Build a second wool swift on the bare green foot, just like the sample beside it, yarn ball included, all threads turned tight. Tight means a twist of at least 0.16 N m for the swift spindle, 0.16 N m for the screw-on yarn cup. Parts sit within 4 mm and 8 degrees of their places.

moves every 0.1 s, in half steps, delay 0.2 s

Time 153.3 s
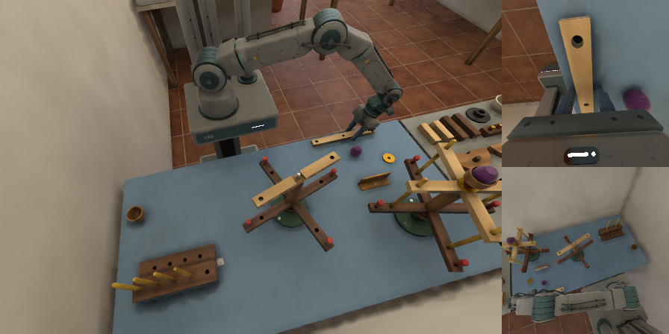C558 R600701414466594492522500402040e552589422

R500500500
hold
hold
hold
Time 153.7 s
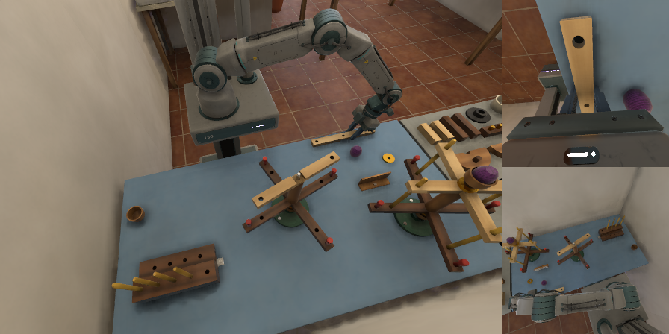C558 R600701415466594492522500402029e552589422

hold
R494486494
R487468487
R471448471501508498500
R458434458500518500500e472426481
R452424446500526500500e463420476
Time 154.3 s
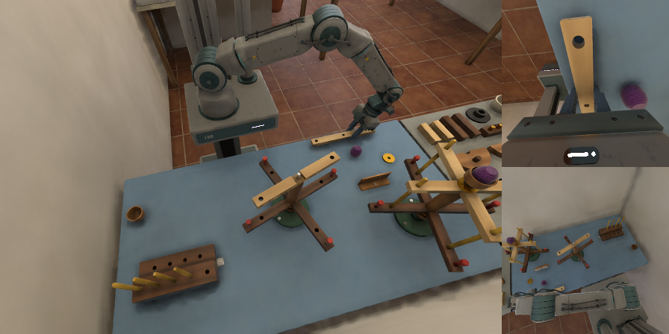C558 R599697413466594492522500402029e551586421

R448418444499530502500
R446416440501532503500
R449416440502534501500
R450416438500534500500
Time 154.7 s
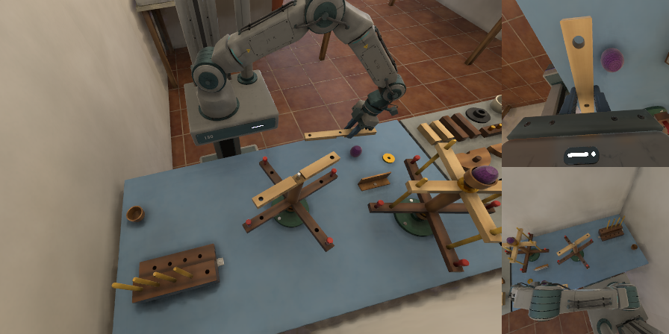C558 R588680401466594500501500400029e542567415

R453416438500534500500
R454416436501532503500
R455418434501532503500
R454422431500532500500
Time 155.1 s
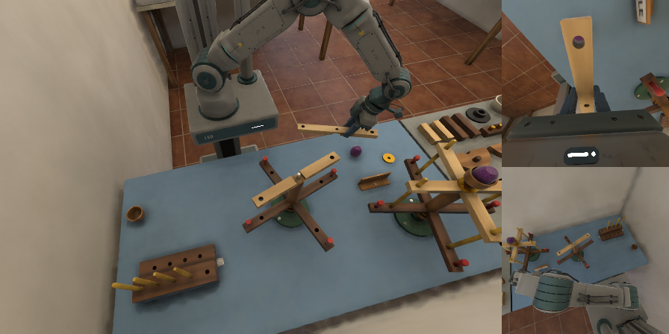C558 R580665390467594507480500402029e534557410

R454422431500532500500
R453426426500532500500
R454428424499532502500
R452434420499534502500
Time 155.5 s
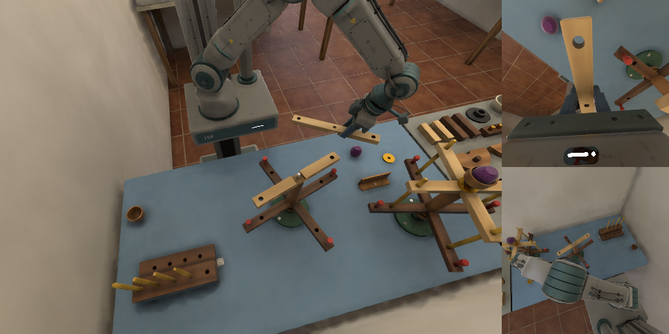C558 R569647374470594515456500410029e521545402

R451440418502532501500e471482476
R449450414502532501500
R448456413500532500500
R443466409500534500500
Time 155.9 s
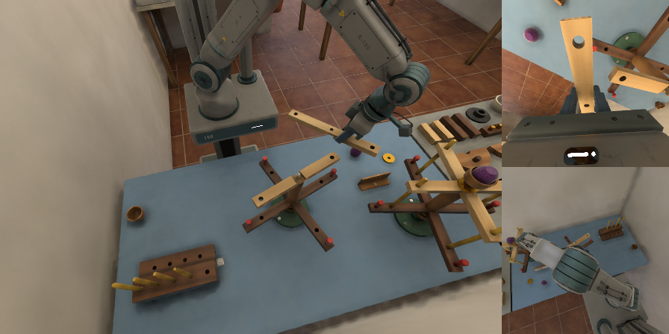C558 R560635358474594522437500423029e515542397

R438476409500532500500
R439488411500532500500
R440496417500528500500
R447502431500522500500
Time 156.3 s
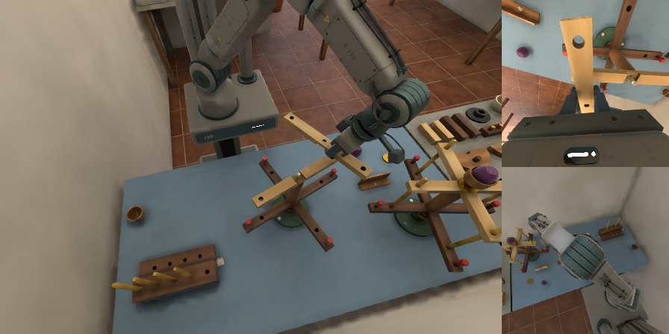C558 R548630339479594527421500439029e510542389

R458506448499514502500
R469512463499506502500
R477514473
R487512484
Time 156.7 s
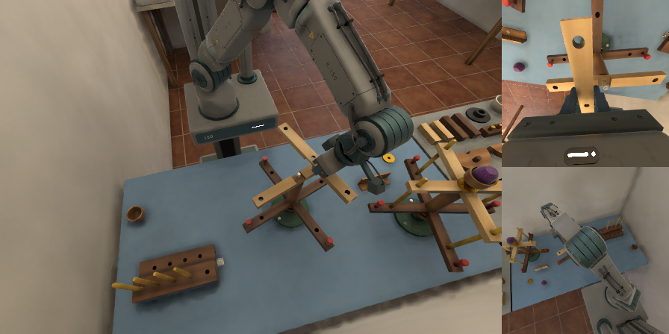C558 R539631328482594529414500449029e508544382

R494504494
hold
hold
hold
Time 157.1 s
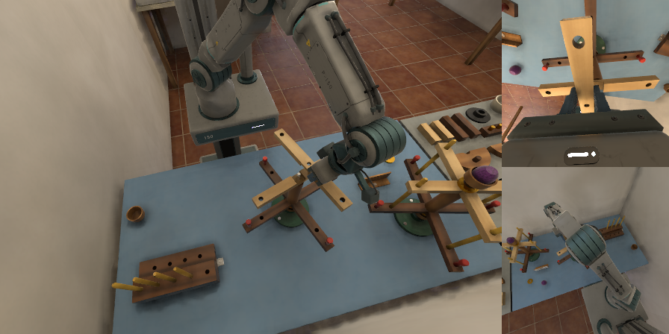C558 R537633326482594529414500448029e508544381

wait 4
R486502493
R472506484
R466512480
R472518484
R484524492
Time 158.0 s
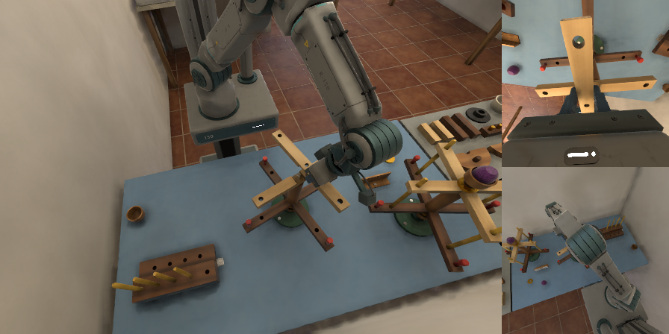C558 R535633324482594529414500448029e507544380

R495526497
R500522500
R500516500
R500508500
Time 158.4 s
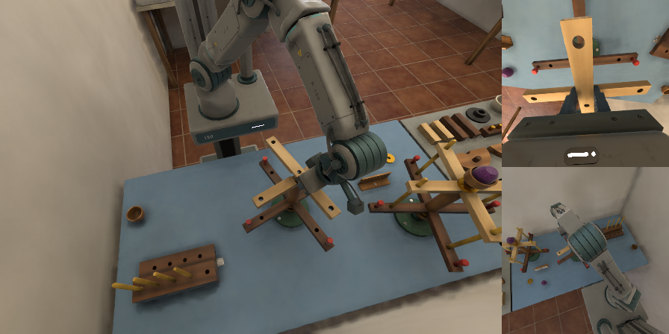C558 R531638322482594529414500449029e507546377

hold
R500500500
hold
hold
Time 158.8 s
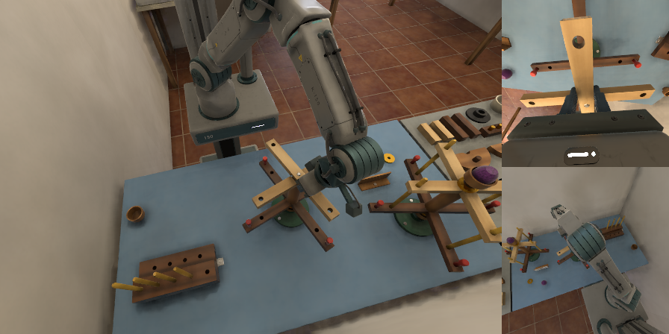C558 R531640322482594529414500449029e508546377

R500504500
R500510500
R500514500
R500512500
hold
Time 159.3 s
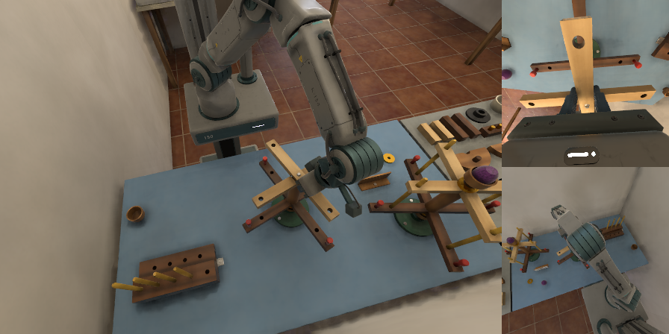C558 R531641322482594529414500448029e508547377

hold
hold
R498506499
R498510499500502500511
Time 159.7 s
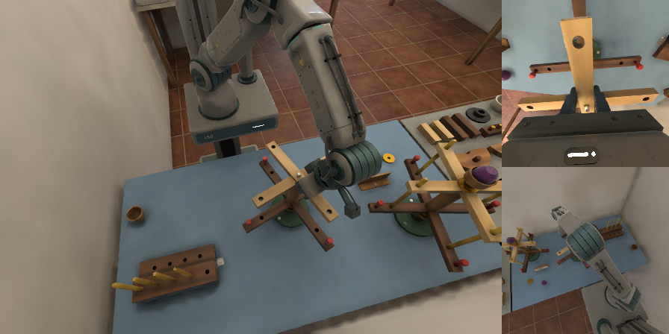C558 R531643322482594529414500448029e508547376

R500510500
R500502500
hold
hold
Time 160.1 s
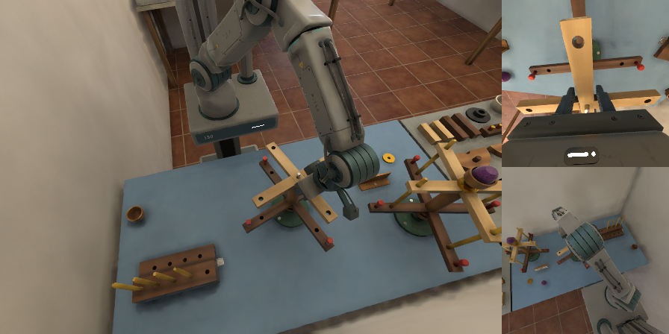C558 R531644322482594529414500449040e509548376

hold
R500482500e502498508
R502464501
R516458505503506499500
R534464510504514501500
R565468521508524503500
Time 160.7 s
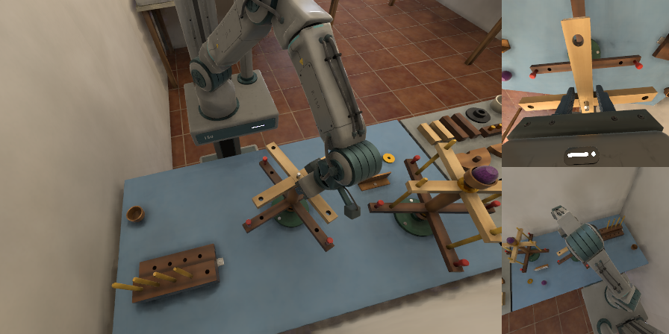C558 R532640322483594529414500449040e508546378

R592472535509532504517
R609482546509536504500
R612494552509538504500
R609508560511540502500
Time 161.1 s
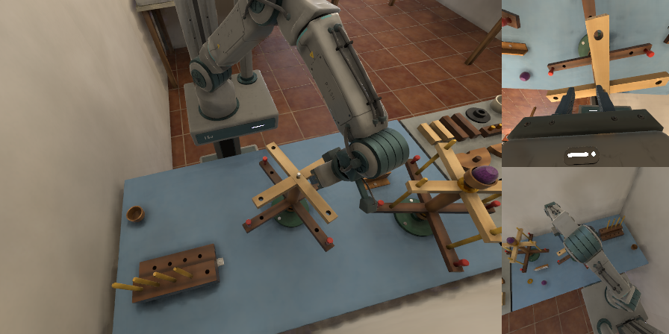C558 R546633327487592537406500466057e513550378

R607520563512540501500
R602532567511540498500e538524515
R598540570511540498500e537522520
R592548571511540498500
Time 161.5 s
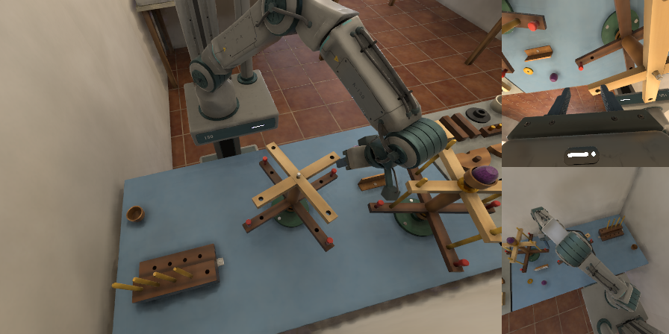C558 R565635338495589545401499489057e519554379

R588556570511540498500
R582564568511540498500
R580568567511540495500
R577572565511540495500
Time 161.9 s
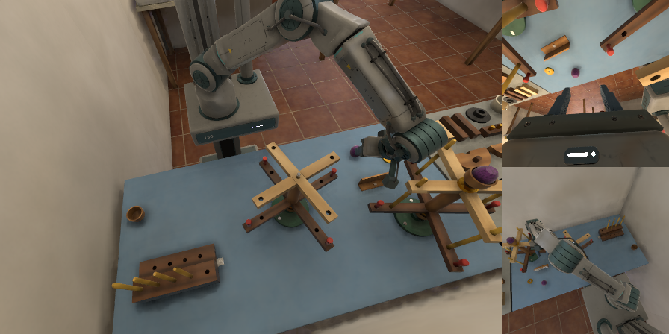C558 R586646353510585551402500520057e527560384

R574576566509540494500
R572580562509540494500e531526523
R570582561509540494500
R571586556507540493500
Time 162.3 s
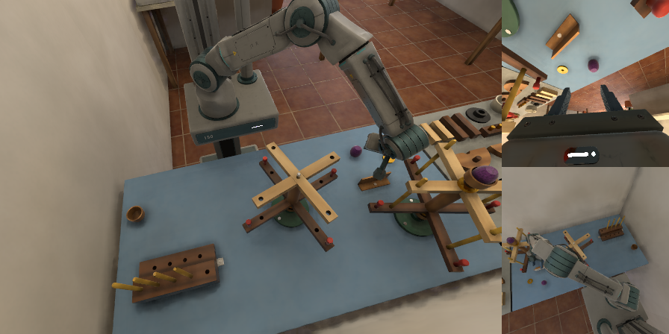C558 R602660367527581552411499546057e533565387

R571586552508542491500
R572586547507542490500
R574584540507540490500
R574576530506536492500
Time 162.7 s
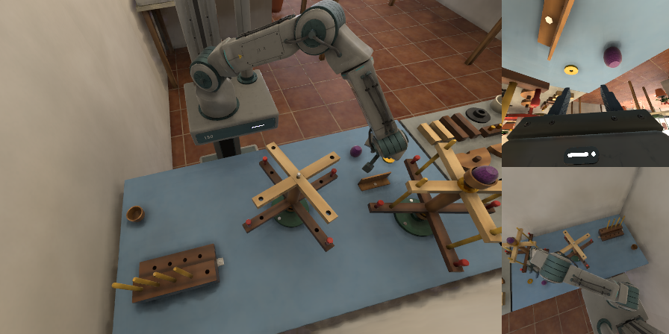C558 R616677378545576547428499569057e539573389

R571564516503532492500e529560507
R560546504502526494500e523552508
R547532498502520494500
R526516493
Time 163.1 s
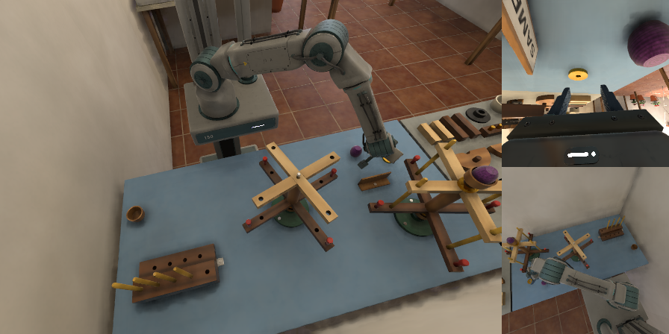C558 R629691383557572539445499583057e544583390

hold
hold
hold
hold
